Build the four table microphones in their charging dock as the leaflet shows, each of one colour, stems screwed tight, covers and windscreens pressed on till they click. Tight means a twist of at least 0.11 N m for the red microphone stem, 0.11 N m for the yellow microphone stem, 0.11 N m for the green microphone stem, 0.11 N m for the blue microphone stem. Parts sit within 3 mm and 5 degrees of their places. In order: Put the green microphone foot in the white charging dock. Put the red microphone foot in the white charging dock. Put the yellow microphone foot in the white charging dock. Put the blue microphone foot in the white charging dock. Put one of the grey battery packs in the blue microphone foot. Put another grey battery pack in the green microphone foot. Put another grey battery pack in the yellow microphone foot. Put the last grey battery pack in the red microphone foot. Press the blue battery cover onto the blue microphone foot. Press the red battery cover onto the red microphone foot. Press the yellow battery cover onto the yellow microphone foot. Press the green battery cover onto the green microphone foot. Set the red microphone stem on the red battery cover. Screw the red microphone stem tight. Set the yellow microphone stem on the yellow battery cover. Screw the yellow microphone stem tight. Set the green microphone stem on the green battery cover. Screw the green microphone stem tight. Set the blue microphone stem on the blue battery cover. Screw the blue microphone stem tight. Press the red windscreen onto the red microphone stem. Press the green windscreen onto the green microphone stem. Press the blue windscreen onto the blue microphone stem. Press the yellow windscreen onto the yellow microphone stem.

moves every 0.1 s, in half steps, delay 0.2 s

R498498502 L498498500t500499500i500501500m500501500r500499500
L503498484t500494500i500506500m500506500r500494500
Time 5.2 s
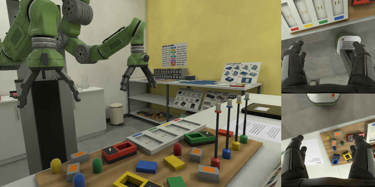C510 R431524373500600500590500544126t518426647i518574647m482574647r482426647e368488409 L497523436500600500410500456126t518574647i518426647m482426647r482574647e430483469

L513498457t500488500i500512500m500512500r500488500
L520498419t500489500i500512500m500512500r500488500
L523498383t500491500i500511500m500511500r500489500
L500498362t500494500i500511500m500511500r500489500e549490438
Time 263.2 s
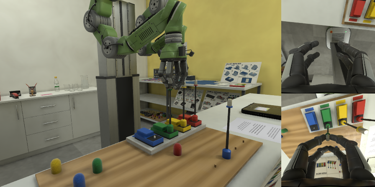C510 R528519400500600500598500521005t519489646i518510646m482505646r482496646e470479445 L556516493500600500428500430049t518533647i518468647m482468647r482532647e509471551

R482498505500618500500e487498509
R483498507500620500500e487498511
R485500511500620500500e487500511
R487500515500620500500e487502511
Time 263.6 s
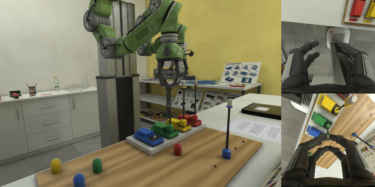C510 R525519400500600500586500449005t519489646i518510646m482505646r482496646e468479447 L556516493500600500428500430049t518533647i518468647m482468647r482532647e509471551

R489498517502618500500e489504509
R493498517500620498500
R497500516500612500500
R499500512500572500500
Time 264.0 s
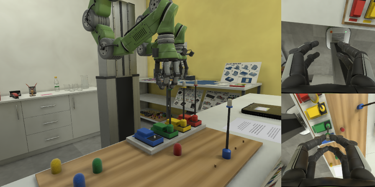C510 R523519404500600500508500400005t519489646i518510646m482505646r482496646e465481449 L556516493500600500428500430049t518533647i518468647m482468647r482532647e509471551

hold
hold
R500498500500500500500
Rt500516492i500477488m500476486r500524486
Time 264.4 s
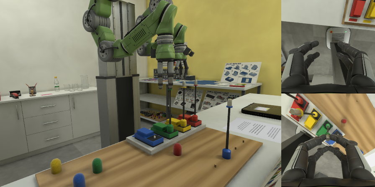C510 R523519405500600500487500401005t519489646i518510646m482505646r482496646e465482449 L556516493500600500428500430049t518533647i518468647m482468647r482532647e509471551

R500498500500498500500t500506498i500492497m500491496r500509496
R500498500500494500500t500499500i500501500m500501500r500499500
R498498498500480500500t500499500i500501500m500501500r500499500
R498500496500462500500t500498500i500501500m500502500r500499500
R503500492500438500500t500498499i500501499r500498499
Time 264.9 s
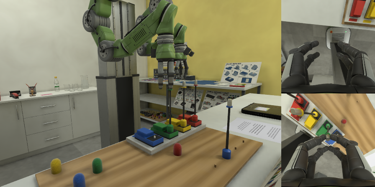C510 R523519405500600500493500400010t519487646i518513646m482507647r482494647e465482449 L556516493500600500428500430049t518533647i518468647m482468647r482532647e509471551

R507500490500416500500t500494500i500505500m500506500r500493500
R511500491500396500500t500489500i500513500m500515500r500484500
R513500491500386500500t500488501i500513501m500517500r500483501e506476496 Le500502500
R512500495500380500500t500493500i500508500r500487500
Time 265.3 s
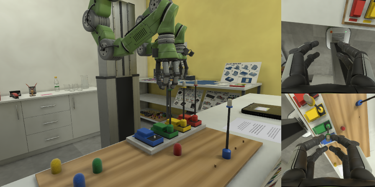C510 R524519403500600500547500412020t519481646i518517646m482513647r482488646e466480448 L556516493500600500428500430049t518533647i518468647m482468647r482532647e509471551

R512498499500380500500i500503500r500493500
R510500503500380500500
R508498505500380500500
R504500506500380500500
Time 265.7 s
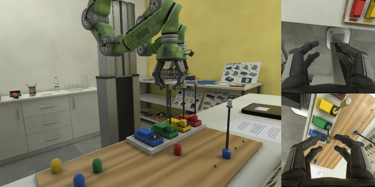C510 R526519402500600500597500477035t519474646i518525646m482526647r482475647e468475447 L556516493500600500428500430049t518533647i518468647m482468647r482532647e509471551

R501500508500380500500
R499500508500380498500
R498498506500380500500
R496498504500380500500
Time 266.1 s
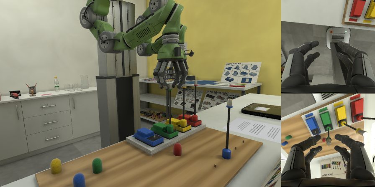C510 R527519404500600500581500559035t519474646i518525646m482526647r482474647e467472448 L556516493500600500428500430049t518533647i518468647m482468647r482532647e509471551

R494500504500380500500
R492500499500380500500
R494500496500380500500e496492504
R494498494500380500500
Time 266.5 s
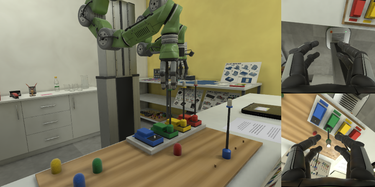C510 R526519404500600500509500600035t519474646i518525646m482526647r482474647e465468449 L556516493500600500428500430049t518533647i518468647m482468647r482532647e509471551

R497500492500380500500e500502500 Le498494502
R499500490498380500500e504504498
R503500488498380500500e506502494
R507500488500380500500e509500493
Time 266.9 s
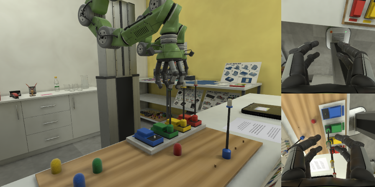C510 R525519402500600500423500564035t519474646i518525646m482526647r482474647e465467449 L556516493500600500428500430049t518533647i518468647m482468647r482532647e509470551

R511498491500380500500e511496491 Le500502500
R513500493500380500500e511500491
R516498495500380500500e515498489
R518502499508382505500e528494480 Le500502500
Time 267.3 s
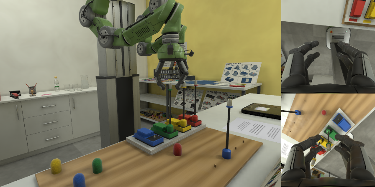C510 R527519400500600500400500495035t519474646i518525646m482526647r482474647e468467447 L556516493500600500428500430049t518533647i518468647m482468647r482532647e509471551

R522502504515382509500e542486471 Le500504500
R522504506519394515500
R519504507517408517500
R513504509512432521500
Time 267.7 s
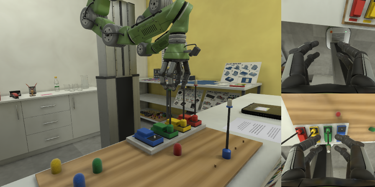C510 R531520401491599506435499424035t519474646i518525646m482526647r482474647e475464442 L556516493500600500428500431049t518533647i518468647m482468647r482532647e509471551

R507506509511454519500
R502520506505476512500
R498540502
R498564500
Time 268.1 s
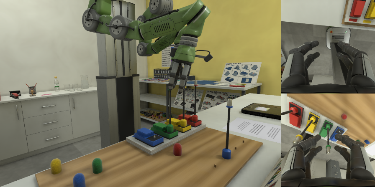C510 R533523402475597508468500405035t519474646i518525646m482526647r482474647e483459438 L556516493500600500428500430049t518533647i518468647m482468647r482532647e509471551

R498582500
R498594500
R498598500
R498594502
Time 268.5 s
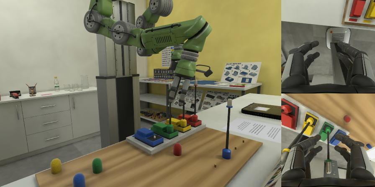C510 R533538402475596508468500405035t519474646i518525646m482526647r482474647e484467437 L556516493500600500428500430049t518533647i518468647m482468647r482532647e509471551

R496586504
R494568504
R492550501
R494532502
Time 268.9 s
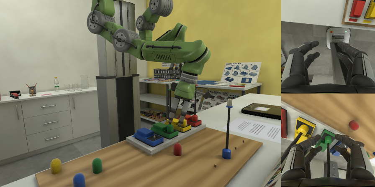C510 R532555403475596509468500405035t519474646i518525646m482526647r482474647e485474437 L556516493500600500428500430049t518533647i518468647m482468647r482532647e509471551

R496520502
hold
R498502500
hold
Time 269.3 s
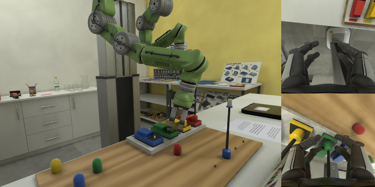C510 R532560403476597508468500405035t519474646i518525646m482526647r482474647e485476437 L556516493500600500428500430049t518533647i518468647m482468647r482532647e509471551

hold
R500498500500502500500t500502500i500498500m500497500r500503500
Rt500504500i500495500m500495500r500505500
R498498502
Rt500504500i500495500m500495500r500505500
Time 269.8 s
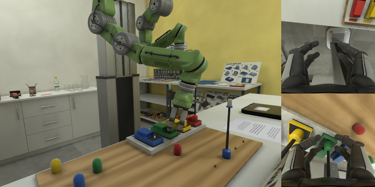C510 R532560403476597508467500406032t519476646i518524646m482524647r482476647e485476437 L556516493500600500428500430049t518533647i518468647m482468647r482532647e509471551

Rt500504500i500495500m500495500r500505500
Ri500495500m500495500r500505500
Rt500504501i500495500m500499500r500505500
Rt500504501i500495500r500500499
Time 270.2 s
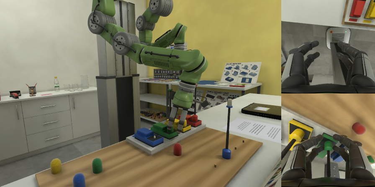C510 R531560403476597508467500406022t519480646i518519646m482520647r482481647e485476437 L556516493500600500428500430049t518533647i518468647m482468647r482532647e509471551

Rt500504500i500495500m500500499r500500499
Rt500505500i500495500
Rt500506500i500495500
Ri500495500r500500501
